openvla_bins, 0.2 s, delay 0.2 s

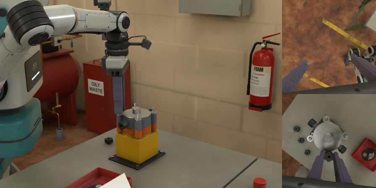R -64 43 1231, 2 95 30, -12 30 -95, 26. L -149 -254 1746, 2 95 30, 1 30 -95, 128. Camera 572, -2 -95 -30

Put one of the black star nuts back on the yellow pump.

128 128 128 129 213 155 0 128 128 128 128 128 128 255
